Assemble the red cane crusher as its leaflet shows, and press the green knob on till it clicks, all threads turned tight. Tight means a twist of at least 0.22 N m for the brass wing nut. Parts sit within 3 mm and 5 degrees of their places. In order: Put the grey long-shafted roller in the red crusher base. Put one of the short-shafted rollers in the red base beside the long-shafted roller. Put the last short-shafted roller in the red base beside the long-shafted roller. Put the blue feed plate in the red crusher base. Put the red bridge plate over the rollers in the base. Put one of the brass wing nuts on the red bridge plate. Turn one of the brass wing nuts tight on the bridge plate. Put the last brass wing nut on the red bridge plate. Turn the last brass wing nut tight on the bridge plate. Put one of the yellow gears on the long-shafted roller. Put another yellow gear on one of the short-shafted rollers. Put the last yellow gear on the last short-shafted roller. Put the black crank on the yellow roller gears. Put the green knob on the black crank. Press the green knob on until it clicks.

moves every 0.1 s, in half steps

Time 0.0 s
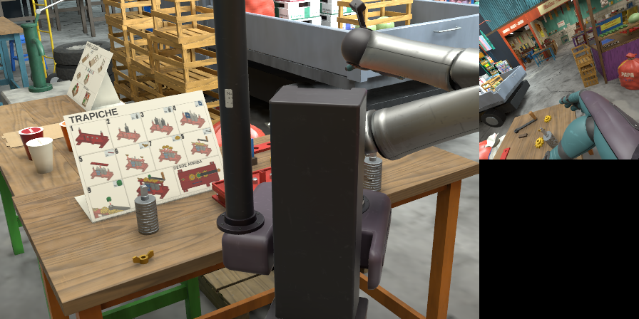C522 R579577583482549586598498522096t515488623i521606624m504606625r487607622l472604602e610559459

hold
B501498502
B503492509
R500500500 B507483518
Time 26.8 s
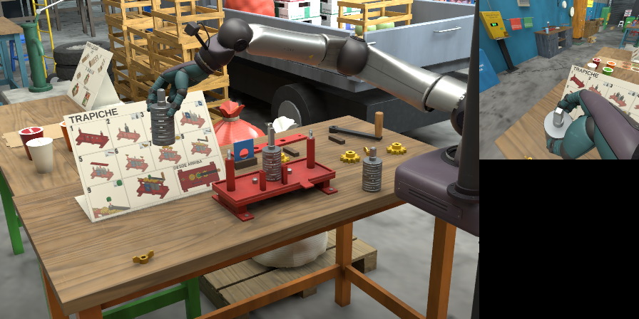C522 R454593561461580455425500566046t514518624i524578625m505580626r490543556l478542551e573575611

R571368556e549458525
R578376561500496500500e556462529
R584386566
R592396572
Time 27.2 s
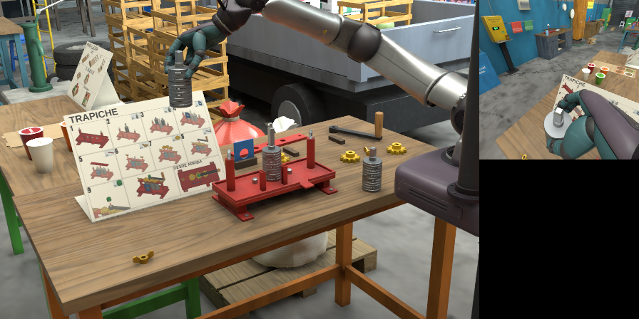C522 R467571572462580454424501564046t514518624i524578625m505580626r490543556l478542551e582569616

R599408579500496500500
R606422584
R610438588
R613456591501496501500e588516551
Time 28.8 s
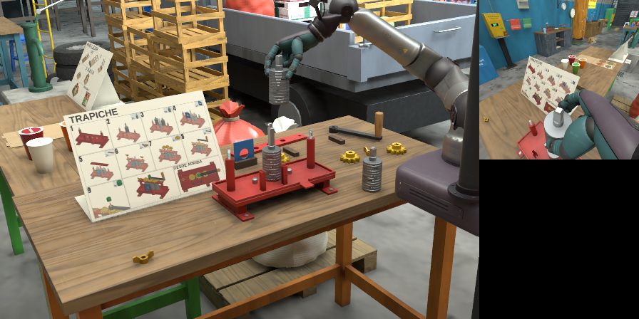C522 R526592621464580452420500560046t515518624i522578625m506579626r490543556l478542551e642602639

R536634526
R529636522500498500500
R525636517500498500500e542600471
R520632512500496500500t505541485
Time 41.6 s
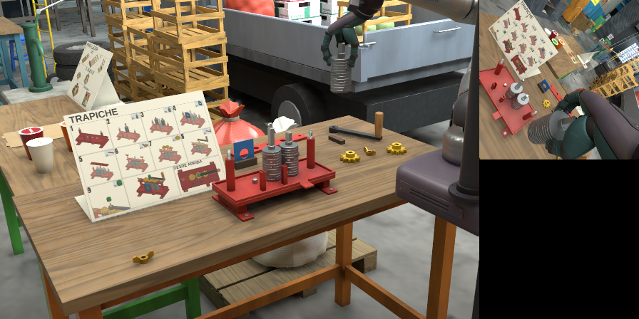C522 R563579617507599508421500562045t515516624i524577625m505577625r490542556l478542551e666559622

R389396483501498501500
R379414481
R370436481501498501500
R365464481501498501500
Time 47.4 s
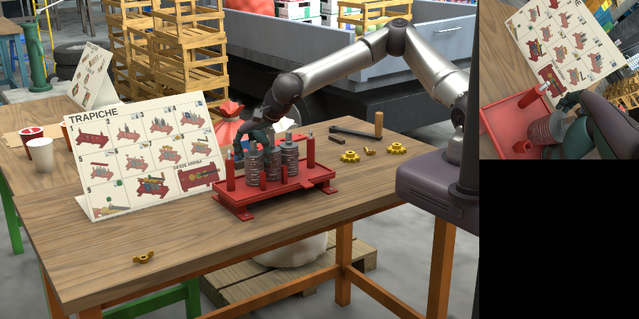C522 R506644611505600508418500557068t515504624i524588625m506588626r490541561l478540555e606570629

hold
Rl500500502
Rr500501501
Rr500501501
Rr500501501
Rr500500501
hold
R504496499
hold
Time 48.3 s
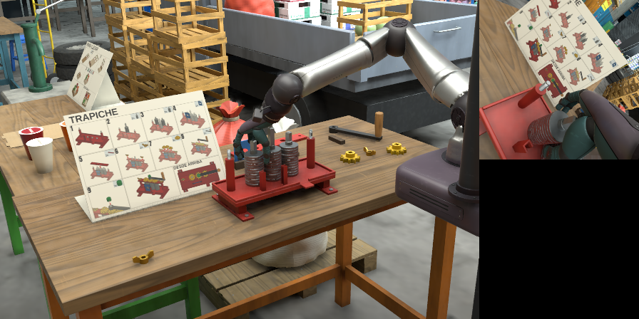C522 R506644611505600508418500557066t515506624i523587625m506588625r490540566l478539559e606570629

hold
hold
R504470499
R504440501t500507500i500494500m500494500
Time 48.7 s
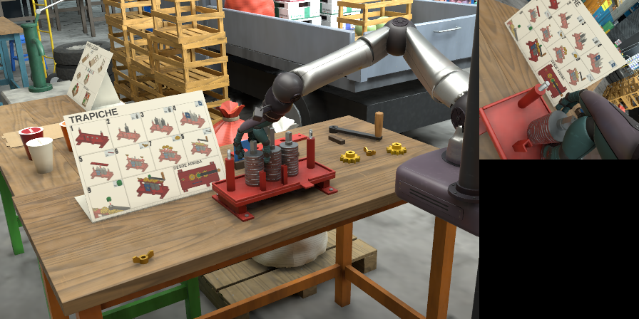C522 R506644611505600508418500557066t515506624i523587625m506588625r490540566l478539559e606569629

R504402507499506504500t500513500i500488500m500488500e520460489
R503382517497512506500t500513500i500489500m500488500e527456488
R501378541496518510500t500511500i500488500m500488500e533460491
R499390568494520511500t500509500i500489500m500489500e534470495
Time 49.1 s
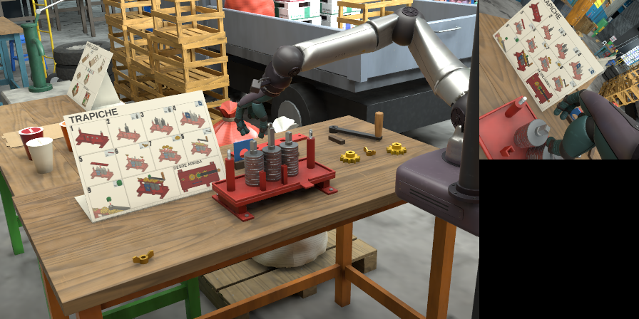C522 R506625614502600506422498562036t515521624i523572626m506572626r490540566l478539559e610563628

R497418598496522513500t500508500i500494500m500495500e534488503
R495450619496522513500t500502500i500496500m500496500e527508510
R492484630496522513500t500502500e520524517
R494510634497522511500t500505499i500495499m500495499r500500499e514536520
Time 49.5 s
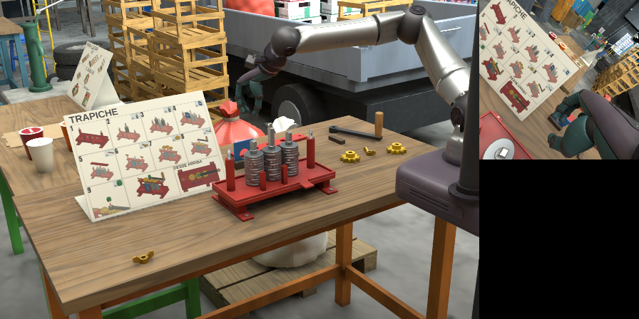C522 R504617633496600503430495571025t515526624i523566626m506566626r490540566l478539559e615562629

R492534633497522511500t500502500i500500499m500499500r499500500
R492548630498522513500i500501500m500501500r500500501
R492560624498522513500r500500501
R492568619500522514500
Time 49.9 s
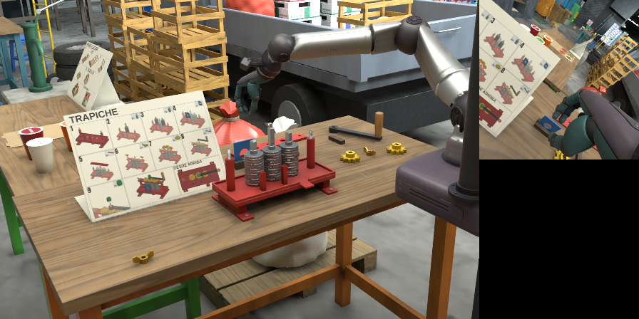C522 R502623652491600502439493579023t515528624i524566625m506566625r490540566l478539559e615569632

R493580607500520514500
R491586595500520514500e487568518
R493582571500516511500
R494570545500514508500
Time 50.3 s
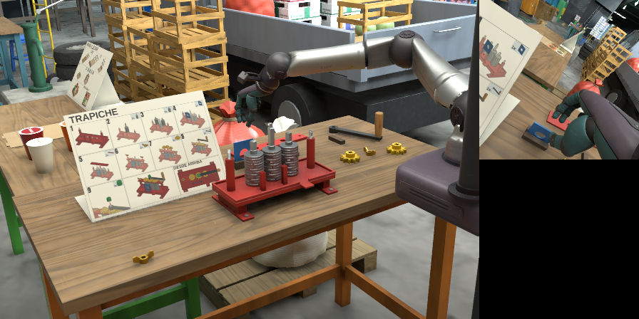C522 R500638669483599503449489585023t515528624i524566625m506567625r490540566l478539559e613579635

R497546523
hold
R501506501501502501500
R503500500
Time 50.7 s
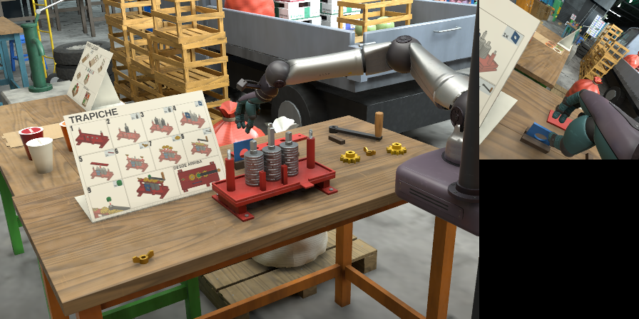C522 R500643671482598504452488587023t515528624i524566625m506567625r490540566l478539559e612583635

hold
hold
R497516500
R494536500
R492550500
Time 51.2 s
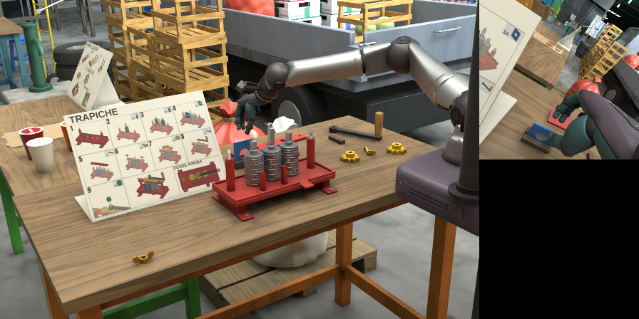C522 R499645671482598504452488587023t515528624i524566625m506567625r490540566l478539559e611584635

R490552501
R492546500
R494542500
R496526499
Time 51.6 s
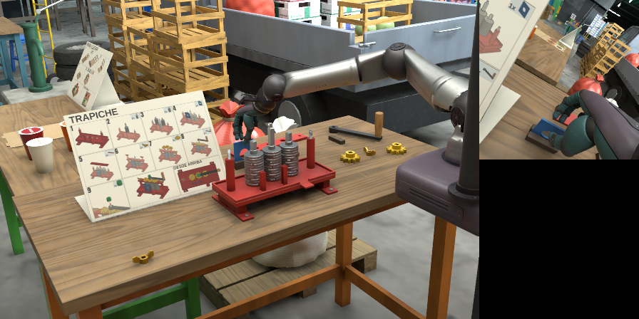C522 R497653672482598504452488587023t515528624i524566625m506567625r490540566l478539559e609588635

hold
hold
R503500500t500505500i500495500m500495500
hold
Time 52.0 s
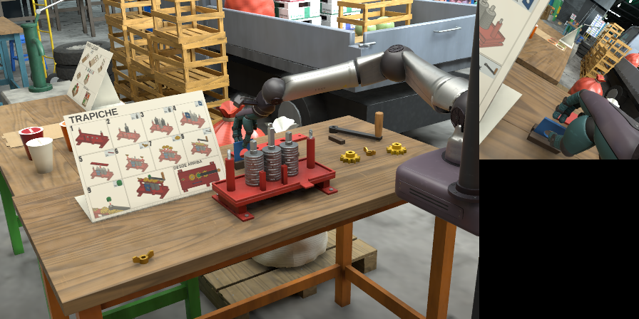C522 R497655672482598504452488587023t515528624i523566625m506566625r490540566l478539559e608589635

Ri500495500m500495500
Rt500504500i500495500m500495500
Ri500495500m500495500
Rt500504500i500494500m500494500
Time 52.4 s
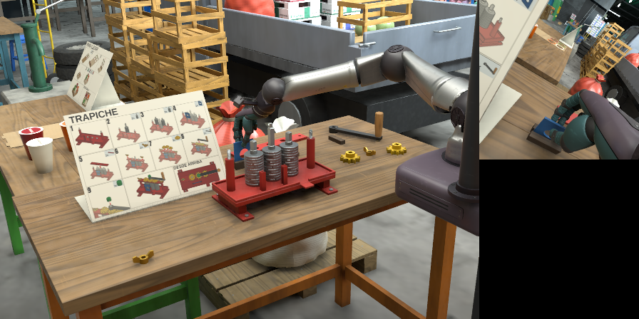C522 R497655672482598504452488587010t515534624i524559626m506559626r490540566l478539559e608589635

Rt499504500i500494500m500494500
Rt499504500i500494500m500494500
Rt500504500
Rt501508497i499496498m500496497r500500499
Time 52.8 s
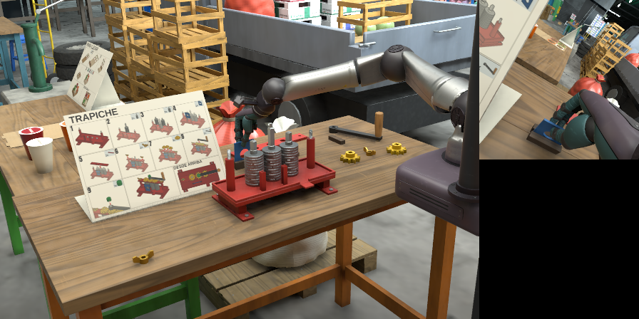C522 R497655672482598504452488587001t515537625i524553626m506553626r490540566l478539559e608589635

Rt502518493i498492496m499492495r500500497l501500498
Rt503525488i497489494m499489493
Rr500500497l501501497
Rt503524490i497487495m499488494r500500497
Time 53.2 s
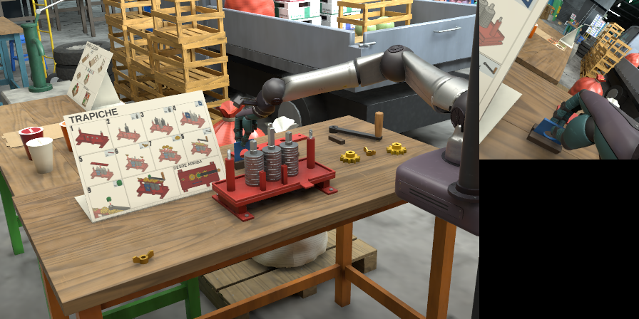C522 R497655672482598504452488587000t515539624i524552625m507553625r490540563l479539557e608589635

Rr500500497l501500498
Rr500500497l500500498
hold
Rt502524489m496488493r500501497l500500498
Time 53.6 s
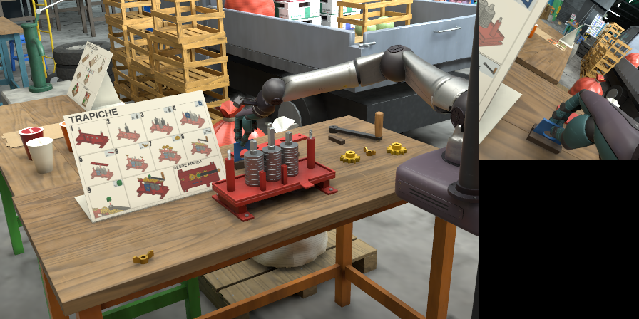C522 R497655672482598504452488587000t516539624i526552626m509552625r490540560l479540554e608589635

hold
R503486497r500501498l500501498
R503468497e503494500
R503450497
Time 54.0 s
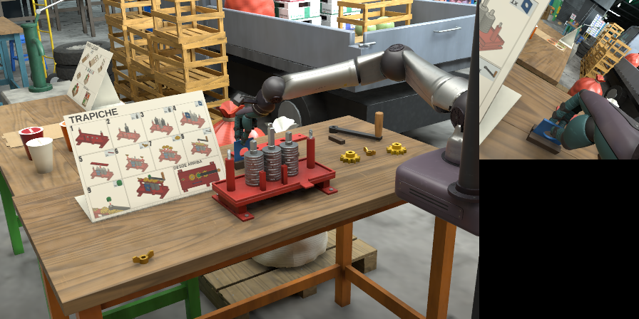C522 R497653672482598504452488587000t515538624i526551625m505552625r490541557l478541552e608588635

R504438496t503525489r499501499l500501499
R507430487
R510420473
R515408455i495488494r500502499
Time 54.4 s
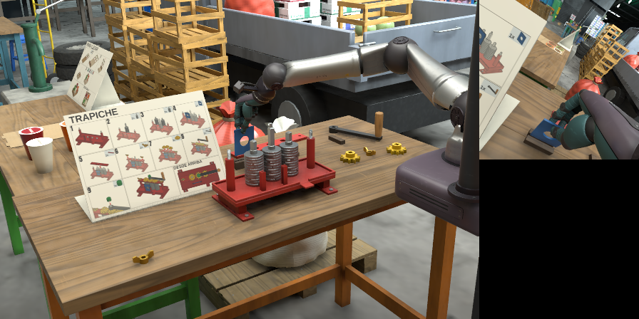C522 R497642669482598504452488587000t515538624i525551625m505552625r490542557l478542551e610583635

R519396440e524440491
R525388428e527436488
R527386421
R528388417
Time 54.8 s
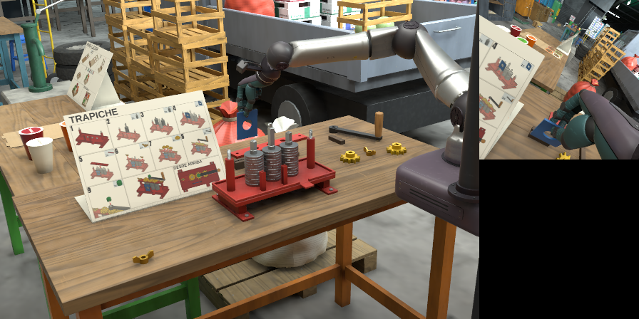C522 R501625658482598504452487587000t515539624i524552625m505552625r490543556l478542551e615573633

R528390414
R530392410
R530394407e519438473
R531400403
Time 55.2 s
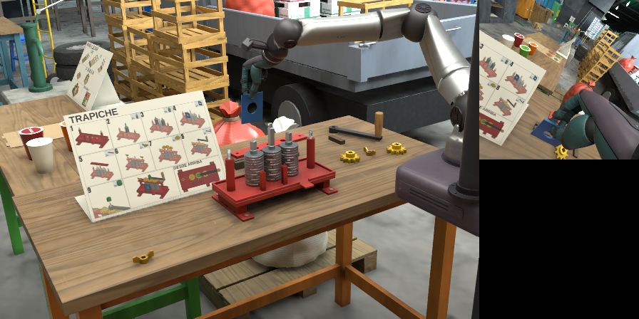C522 R505607644482598504452487587000t515539624i524552625m505552625r490543556l478542551e619561629

R533406399499502499500
R534414392
R537424386
R539444382e512454469
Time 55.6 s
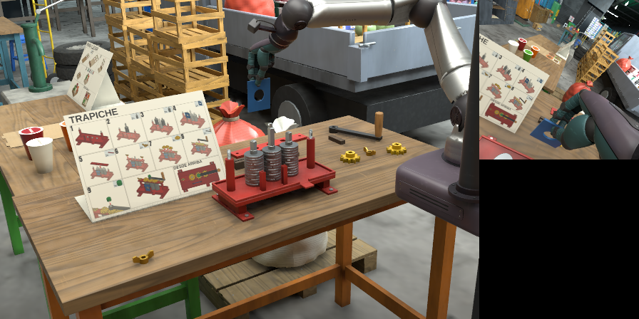C522 R510594626482598504453488587000t515539624i524552625m505552625r490543556l478542551e621551623

R539472385
R536512393
R531552406
R525588425
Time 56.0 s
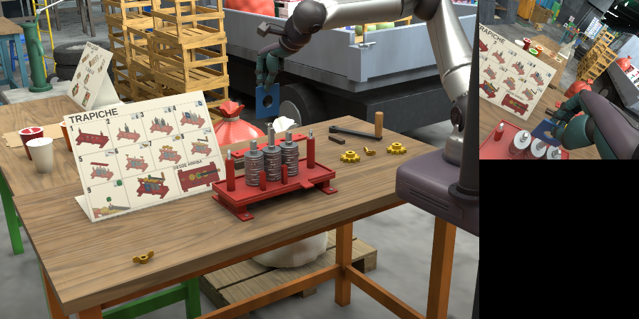C522 R515596609482598504453488587000t515539624i524552625m505552625r490543556l478542551e622546619

R519612445e474518511
R513624462e467530518
R510626476i496487494e463538522
R507614485e466538519
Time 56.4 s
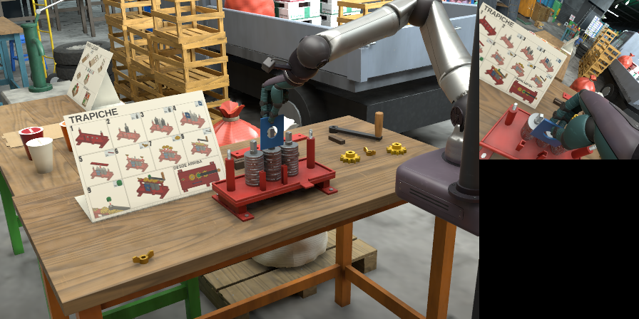C522 R517616603482598504453488587000t515539624i525551625m505552625r490543556l478542551e617550622

R507594490e470534515
R506564494
R506534497
R503512500
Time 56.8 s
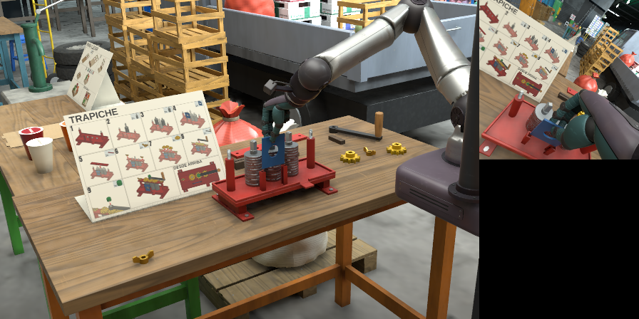C522 R518627602482598504453488587000t515539624i525551625m505552625r490543556l478542551e613554624

Ri495486494
hold
hold
R503498500500502500500
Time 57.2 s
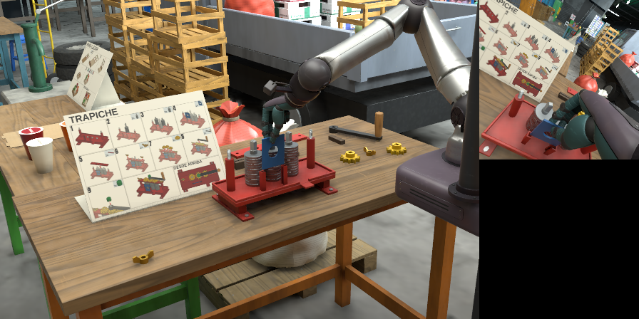C522 R518627602482598504453488587000t515538624i526551625m505552625r490543556l478542551e613554624

R500500503497504497500
R499504504496504496500
R497508503
R500510500i494486493
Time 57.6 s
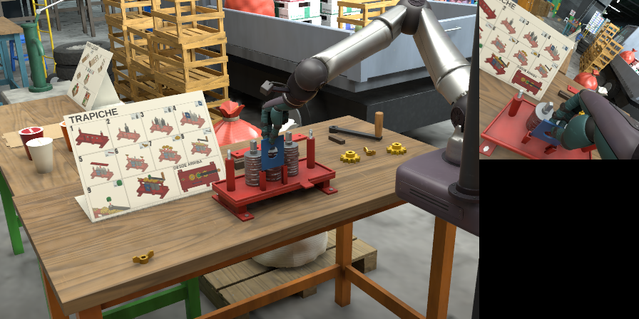C522 R517628603484599502454491588000t515538624i526551625m505552625r490543556l478542551e612555624

R503512500
R503512500501500499500
R503512500i497487494
R503510500
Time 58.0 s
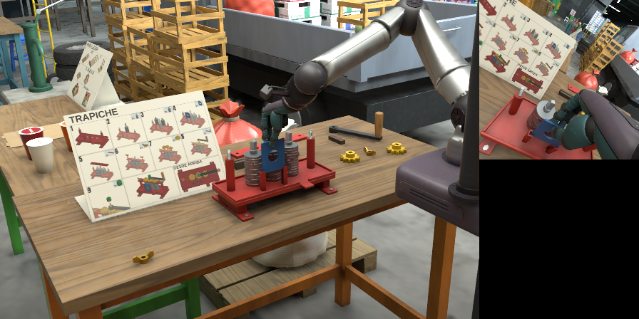C522 R517631603485599503454491588000t514539624i523551625m505552625r490543556l478542551e611556624

R503512500
R504512499
R504512499
R504512499
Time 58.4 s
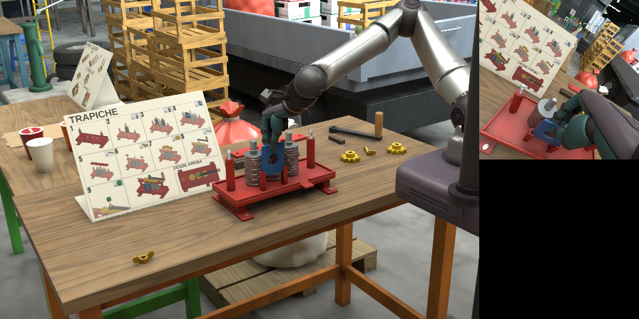C522 R517633603485599503454491588000t515539624i523551625m505552625r490543556l478542551e610557624

R503512500
R501512499
R501512499
R504512499
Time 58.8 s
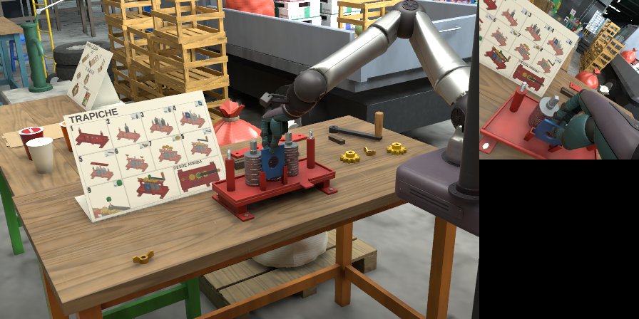C522 R517636603485599503454491588000t515539624i523551625m505552625r490543556l478542551e609558625

R504512499i496486493
R504512499
R503512500i498487494
R503512500i501489495e496514507
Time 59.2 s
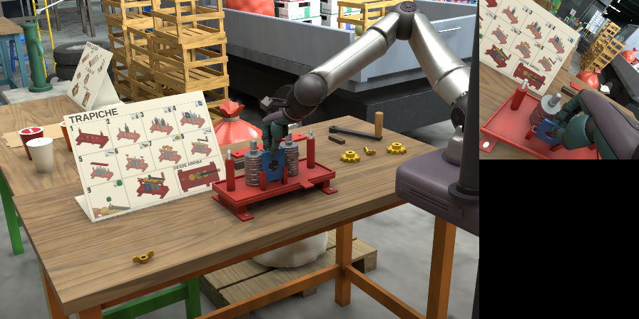C522 R517638603485599503454491588000t514539624i521552625m505552625r490543556l478542551e609559625

R503512500
R503512500i498487494
R503512500
R503512500
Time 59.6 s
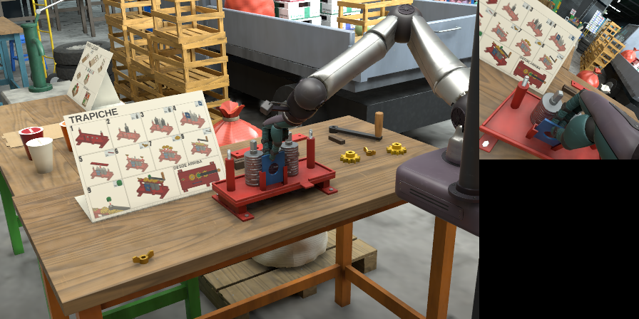C522 R517640603485599503454491588000t515539624i521552625m505552625r490543556l478542551e608561626

R503512500
R501512499
R501512499
R501510499
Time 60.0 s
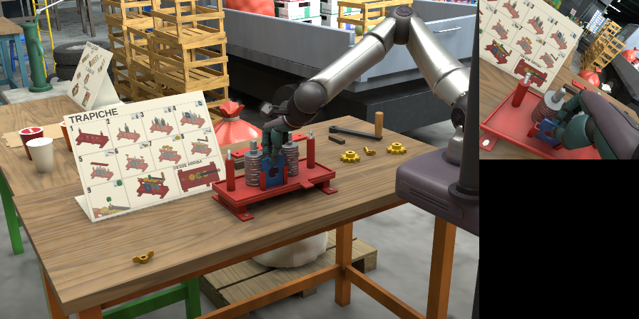C522 R517642603485599503454491588000t515539624i521552625m505552625r490543556l478542551e607562626

hold
Rt502525489
hold
hold
R503498500
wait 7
Rt501519492i499491496m500491495
R503500500t500507498i500497499m500497499
R503502500t500499500i500501500m500501500
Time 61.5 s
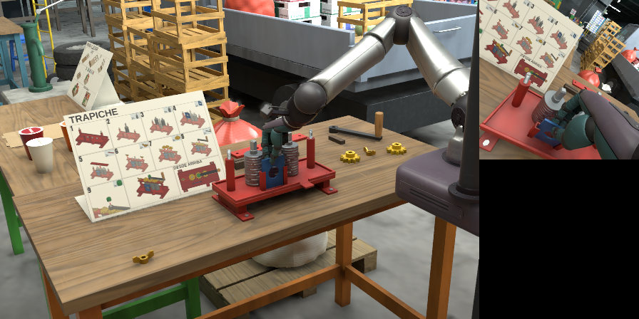C522 R517643603485599503454491588000t514538624i522552625m504553626r490543556l478542551e607562626

Rt500497500i500503500m500503500
Rt500495500i500505500m500505500
Rt500495500i500508500m501507500r500498503l501498502
Rt501497500i501506500r500499503l501497503
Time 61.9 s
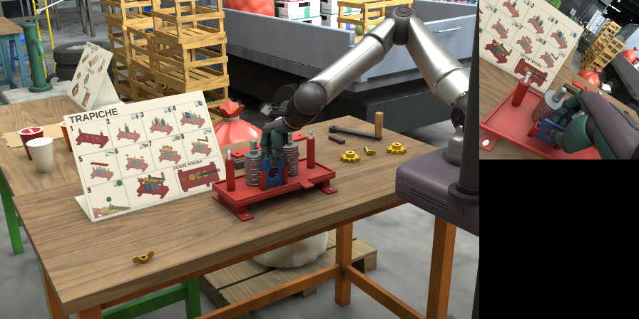C522 R517643603485599503454491588011t514532624i522559625m505558625r490542558l479540552e607562626

Rt501500500i502503500m501505500r500498506l500499504
Ri501501500m501504500r500499504l500499503
Ri501501500m501504500
Rm501503501r500500502l500500502
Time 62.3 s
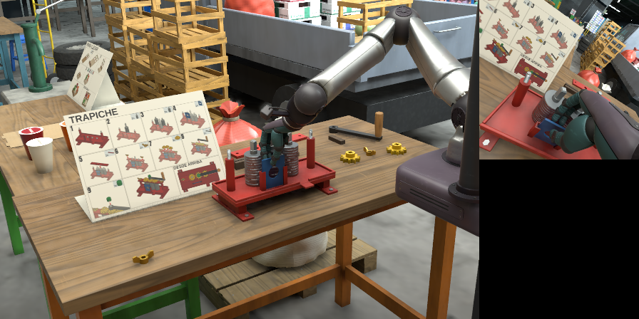C522 R517643603485599503454491588012t515533624i523560625m506561624r490541562l478539556e607562626

Ri501501501r500500502l501500502
Rr500500502
Ri501502501m501502501r500500502l501500502
Rr500500502
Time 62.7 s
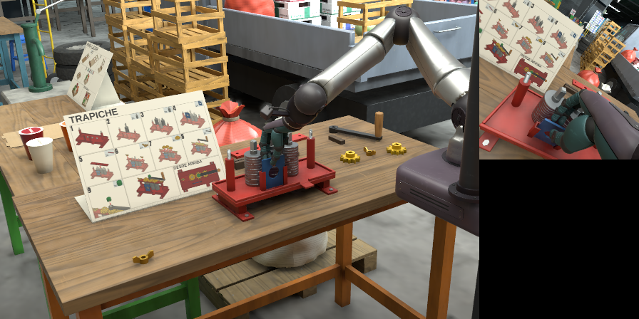C522 R517643603485599503454491588013t515533624i524560626m507562625r490541565l479539558e607562626

R503484500m500502501
R503456500l500500501
R503420500
R504388499i500499500m499499500e538450482
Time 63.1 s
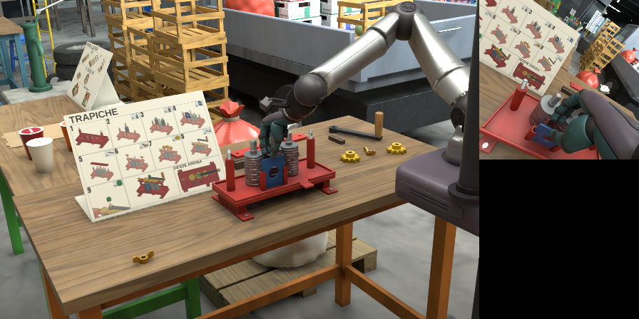C522 R517638603485599503454491588014t515533624i524562626m507563626r490541566l479539559e609559625

R504376504t500488500i499511499m499510499e544452482
R505382520499500499500t500476500i499523499m500522499e548460487
R503402550499498499500e551474495
R504430585499498496500m500511500e555492508
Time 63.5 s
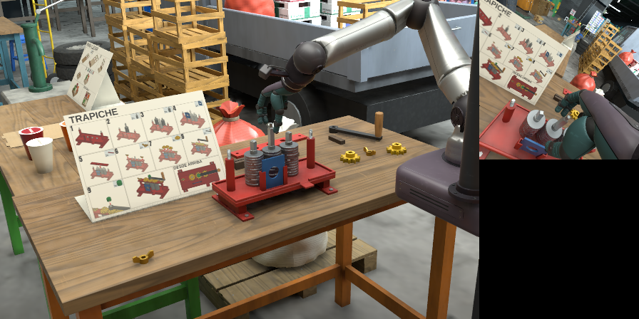C522 R517618607486599502454491588056t515512624i523583625m507583625r490541566l479539560e616552623

R505458617499496496500e556510518
R506482636499496496500e551524523
R508500643500496497500e543534528
R508512643500498497500e533540529
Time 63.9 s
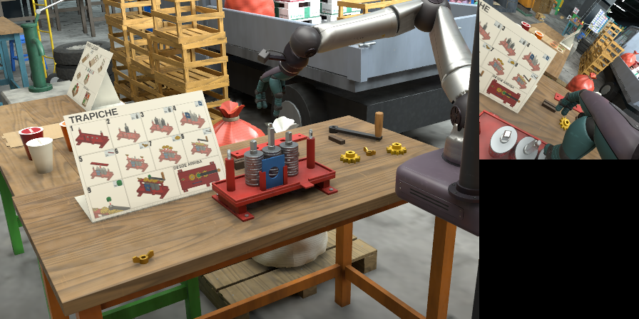C522 R518614626488599501452493588060t515509624i523585625m506584625r490541566l479539560e625554626

R508522643501498496500e524544527
R506530642501498496500e515548527
R506536642500496494500
R506540639
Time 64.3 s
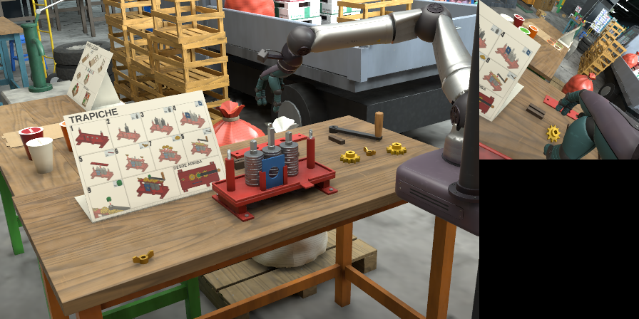C522 R518619649491600501451495587060t515509624i523585625m506584625r490541566l479539560e628562630

R506544639500498497500
R506548636500498497500
R506554633501498496500
R505558632501496496500e476568521
